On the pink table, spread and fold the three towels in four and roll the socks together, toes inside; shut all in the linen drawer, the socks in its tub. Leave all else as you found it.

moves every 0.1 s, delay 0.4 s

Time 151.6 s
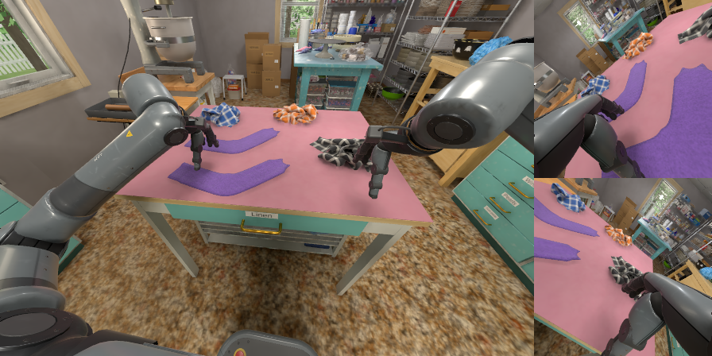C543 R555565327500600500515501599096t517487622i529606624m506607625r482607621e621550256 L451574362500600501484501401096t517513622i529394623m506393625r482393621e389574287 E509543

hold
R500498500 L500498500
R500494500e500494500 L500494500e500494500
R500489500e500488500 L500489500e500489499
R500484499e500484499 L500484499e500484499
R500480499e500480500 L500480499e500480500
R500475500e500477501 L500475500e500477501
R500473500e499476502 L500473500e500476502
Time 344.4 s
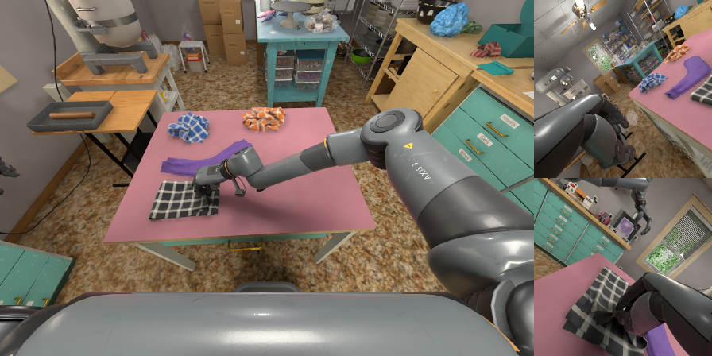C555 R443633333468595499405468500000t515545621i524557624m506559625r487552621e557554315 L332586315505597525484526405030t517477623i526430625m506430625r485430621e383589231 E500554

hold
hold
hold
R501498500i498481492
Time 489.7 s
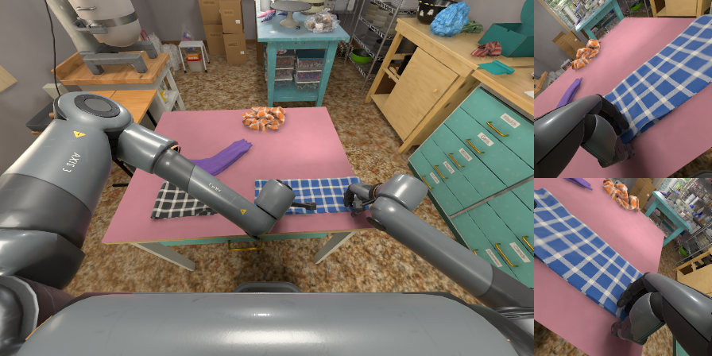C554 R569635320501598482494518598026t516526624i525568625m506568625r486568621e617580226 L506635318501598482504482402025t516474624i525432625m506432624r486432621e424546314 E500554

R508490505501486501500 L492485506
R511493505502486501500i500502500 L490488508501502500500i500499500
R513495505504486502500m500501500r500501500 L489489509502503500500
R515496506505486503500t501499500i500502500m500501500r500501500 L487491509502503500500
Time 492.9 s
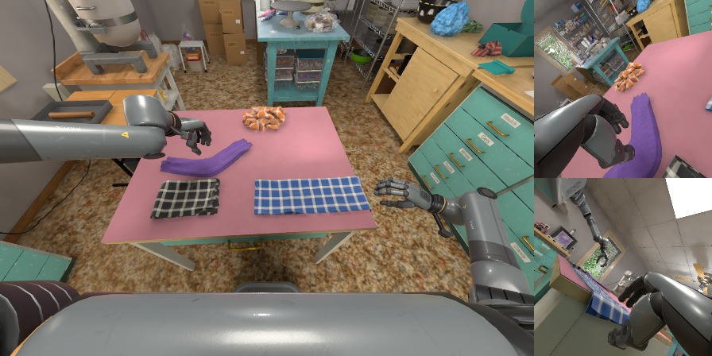C554 R602640333429561535445421526050t516514624i527580625m506580625r484580621e604597249 L440603364501600502467502406030t516476624i526430625m506430624r485430621e380521273 E500554

L500500500
R500500500
R499500502
R498500503t500498500i500502500m500501500r500501500
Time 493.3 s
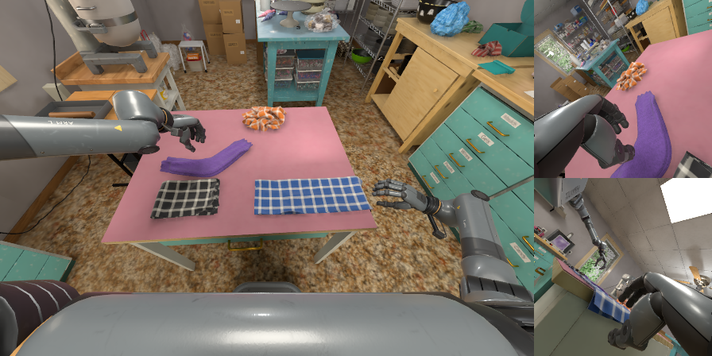C554 R602641334427559535447419526050t516514624i527580625m506580625r484580621e604598250 L437603366501600503466503406030t516476624i526430625m506430624r485430621e380521273 E500554

R497501504
R496501504r500501500
R496500504
R496500504t500499500i500501500m500502500r500502500
R496500504
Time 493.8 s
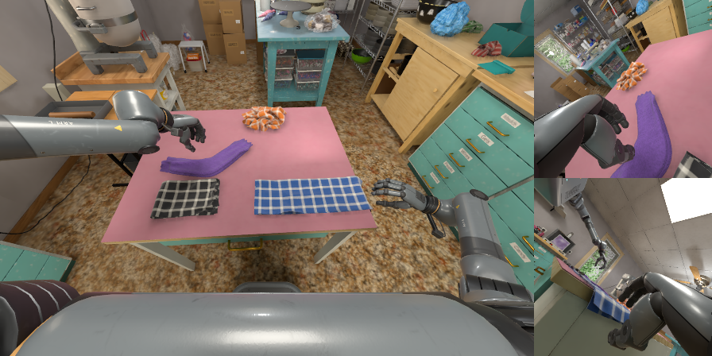C554 R601641335427559535447419526052t516512624i527581625m506581625r484581621e603598251 L437603366501600503466503406030t516476624i526430625m506430624r485430621e380521273 E500554

R496501504
R496501504
R496500503t501498500i500502500m500501500r500502500
R496500503
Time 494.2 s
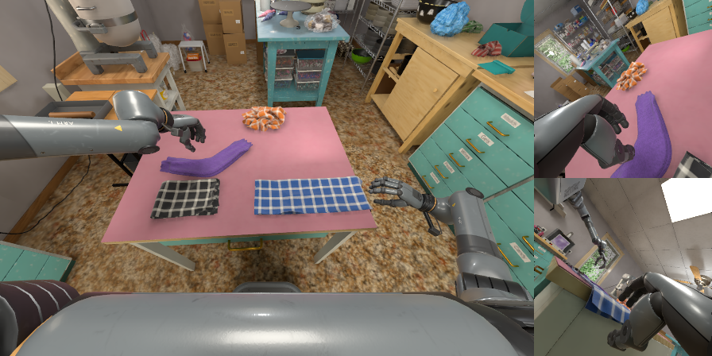C554 R599641337427559535447419526055t516511624i527582625m506583625r484582621e603598251 L437603366501600503466503406030t516476624i526430625m506430624r485430621e380521273 E500554

R495500503r500501500
R495500503
R496500503t500499500i500501500m500501500r500501500
R496500503
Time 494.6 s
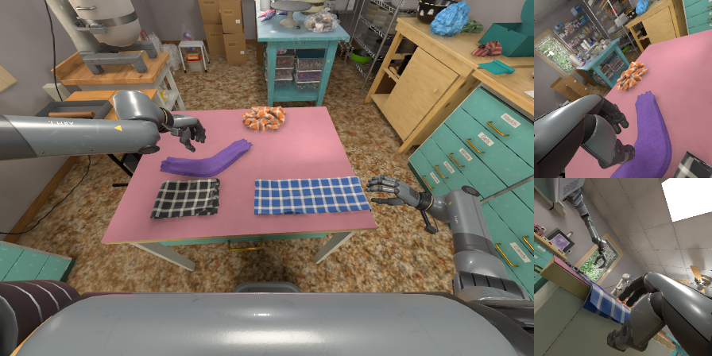C554 R598641338427559535447419526057t517510624i527583625m506583625r484584621e602599252 L437603366501600503466503406030t516476624i526430625m506430624r485430621e380521273 E500554

R495500503m500501500
R495500502
R495500502
R495500502
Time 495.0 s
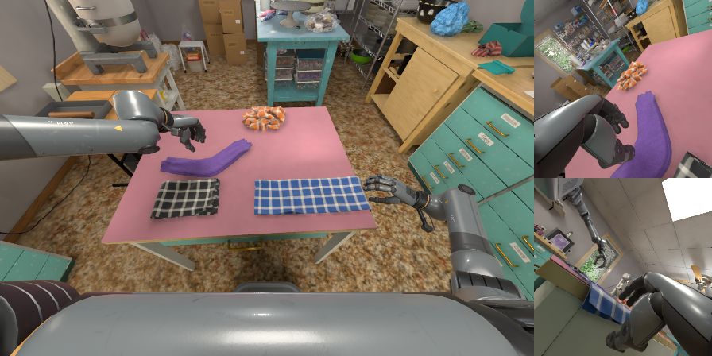C554 R595641340427559535447419526059t517509624i527584625m506584625r484585621e601599252 L437603366501600503466503406030t516476624i526430625m506430624r485430621e380521273 E500554

R494500501
R494500501
R495500502
R495500501
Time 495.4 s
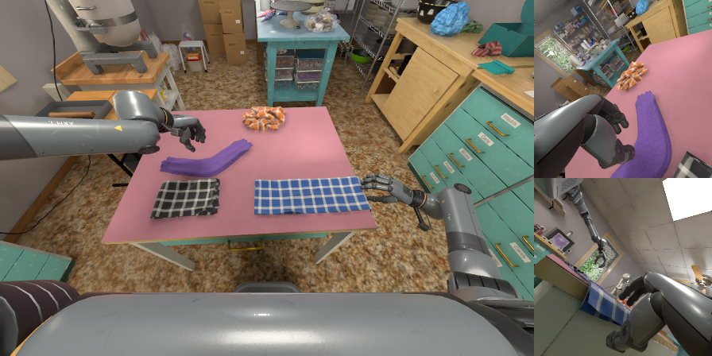C554 R593641341427559535447419526059t517509624i527585625m506585625r484585621e601600252 L437603366501600503466503406030t516476624i526430625m506430624r485430621e380521273 E500554

R494500501
R494500501
R495500501
R496500501
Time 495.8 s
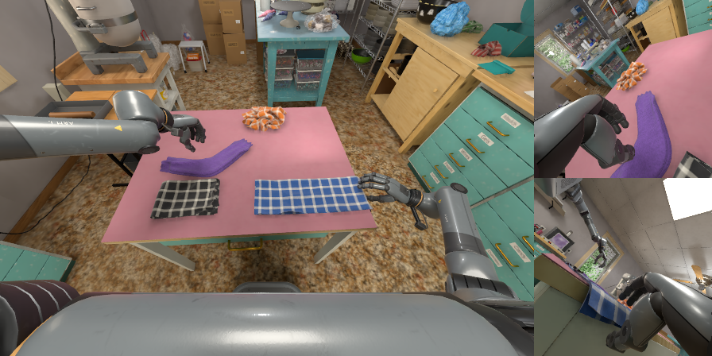C554 R591641341427559535447419526059t517509624i527585625m506585625r484585621e600601251 L437603366501600503466503406030t516476624i526430625m506430624r485430621e380521273 E500554

R497500500
R498500500
hold
hold
